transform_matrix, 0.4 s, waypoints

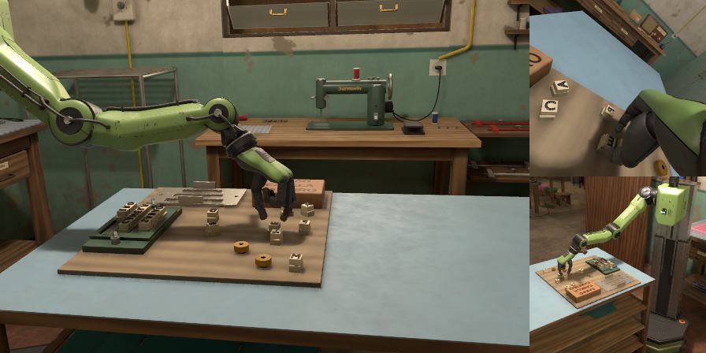R 662 -434 54, -4 -7 -100, 84 -55 0, 15, tips 15 26 124, 15 68 125, 7 44 74, -10 40 66. Base. Camera 431 -1369 407, 21 94 -27, 97 -23 -3
matrix: 0.544 0.838 -0.043 0.662 0.835 -0.546 -0.067 -0.434 -0.080 0.001 -0.997 0.054; gripper: 0.015; thumb: 0.015 0.026 0.124; index: 0.015 0.068 0.125; middle: 0.007 0.044 0.074; ring: -0.010 0.040 0.066
base: 0.000 0.000 0.000

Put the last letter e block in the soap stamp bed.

matrix: 0.457 0.887 -0.062 0.663 0.879 -0.461 -0.118 -0.435 -0.134 -0.001 -0.991 0.037; index: 0.015 0.067 0.125; middle: 0.007 0.044 0.073
